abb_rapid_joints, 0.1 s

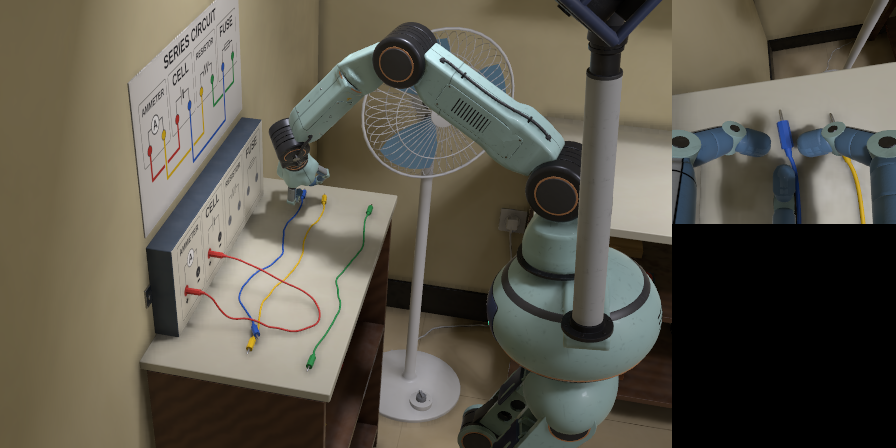R joints 13 48 86 124 -43 70, 555 -279 41, 4 -61 -79, -78 48 -41, 24, tips 0 -20 132, 17 10 133, -17 10 133. Torso joints 296. Base. Camera 86 1525 1122, 18 -82 -54, -97 -22 2
MoveAbsJ [12.5,48.0,85.9,123.7,-43.2,69.6], vmax, fine, tool0;
g_MoveTo 24.1;
Set_thumb [0.0,-20.1,132.4];
Set_index [17.2,10.2,132.9];
Set_middle [-17.3,10.0,132.5];
Set_torso [295.6];
Set_base [0.0,0.0,0.0];

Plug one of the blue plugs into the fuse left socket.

MoveAbsJ [12.4,48.3,85.3,123.7,-43.2,55.0], vmax, fine, tool0;
g_MoveTo 24.4;
Set_index [17.1,10.2,133.0];
Set_middle [-17.4,10.1,132.5];
Set_base [-0.1,-0.1,0.0];
